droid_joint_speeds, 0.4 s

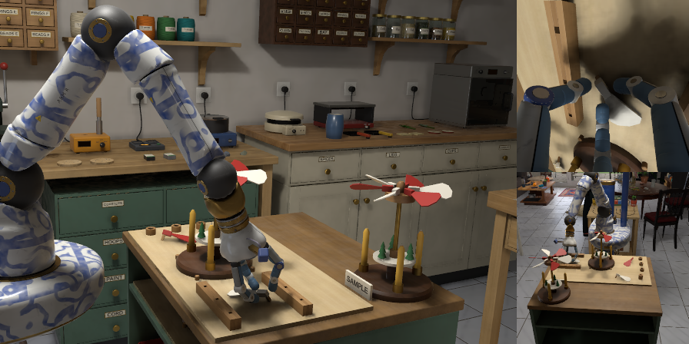R joints 24 27 -8 121 51 19 130, 491 -201 37, 38 0 -92, -82 46 -34, 31, tips 0 -24 146, 20 11 147, -21 11 146. Torso joints 540. Base. Camera 0 -1167 519, 43 87 -22, 90 -44 4

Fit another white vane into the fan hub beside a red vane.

[0.00, 0.01, 0.00, -0.01, 0.00, 0.00, 0.01, 0.82, 0.000, 0.010, 0.000, -0.008, -0.004, 0.000, 0.008, -0.006, 0.000, 0.000, 0.000, 0.000, 0.000]
